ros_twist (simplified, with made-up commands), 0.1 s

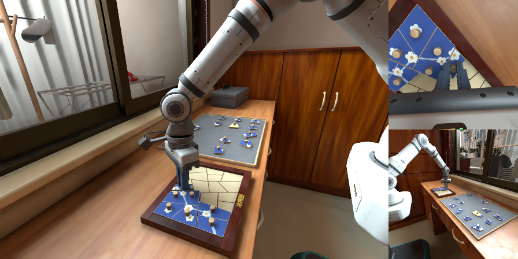R 559 304 39, -1 0 -100, 89 -45 -1, 11. Camera 289 633 369, 53 -76 -37, -83 -56 -3

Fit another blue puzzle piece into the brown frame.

twist: {linear: {x: 0.001, y: 0.005, z: -0.006}, angular: {x: 0.00, y: 0.00, z: 0.00}}
gripper: {position: 0.000}
